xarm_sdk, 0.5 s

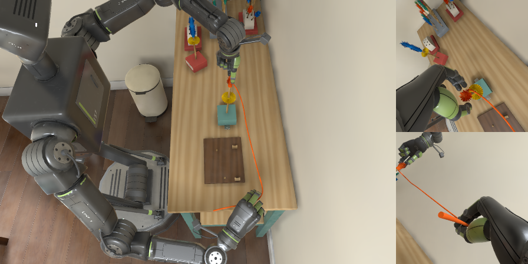R 590 -268 174, 59 67 -44, 29 33 90, 0, tips 15 43 124, 23 49 125, 6 48 125, -10 43 56, -22 42 51. L 545 129 288, -2 -34 -94, -2 -94 34, 34, tips 15 -22 124, 24 -71 125, 7 -71 125, -10 -41 66, -22 -39 59. Base. Camera 471 -515 1056, -6 48 -87, 100 -2 -8
right.set_servo_cartesian([590.1, -268.0, 174.3, 116.2, 0.0, 138.7])
right.set_gripper_position(0)
right.move_thumb(14.8, 43.1, 123.6)
right.move_index(22.9, 49.4, 125.1)
right.move_middle(5.8, 48.4, 125.0)
right.move_ring(-9.8, 42.7, 56.3)
right.move_little(-22.2, 41.7, 50.9)
left.set_servo_cartesian([545.5, 128.6, 288.1, 160.2, 0.5, -1.4])
left.set_gripper_position(299)
left.move_thumb(14.7, -22.4, 124.0)
left.move_index(23.8, -70.9, 125.1)
left.move_middle(6.8, -71.5, 125.0)
left.move_ring(-9.7, -40.6, 66.2)
left.move_little(-21.7, -39.4, 59.2)
base.move(0.0, 0.0, 0.0)

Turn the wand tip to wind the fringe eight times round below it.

right.set_servo_cartesian([591.0, -267.9, 174.8, 116.3, 0.0, 138.7])
right.move_thumb(17.0, 57.9, 117.4)
right.move_index(20.9, 41.5, 121.8)
right.move_middle(5.2, 40.9, 121.0)
right.move_ring(-9.9, 42.8, 56.6)
right.move_little(-21.9, 41.8, 50.8)
left.set_servo_cartesian([546.0, 128.6, 288.6, 159.5, 0.4, -62.6])
left.set_gripper_position(297)
left.move_thumb(14.8, -22.0, 124.0)
left.move_index(23.6, -70.3, 125.2)
left.move_middle(6.8, -71.4, 125.1)
left.move_ring(-9.8, -40.6, 65.9)
left.move_little(-21.3, -39.3, 58.6)
base.move(0.0, -0.2, 0.0)
